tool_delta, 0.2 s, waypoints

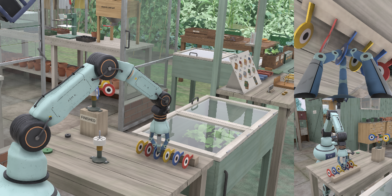R 93 790 1784, 2 100 5, 84 1 -55, 10, tips 0 -12 147, 12 7 146, -11 7 147. Base. Camera 852, 1 29 96, 100 -5 0

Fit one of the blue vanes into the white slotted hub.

R500500498499501500494t500501500i494496500m501499499 B500500500
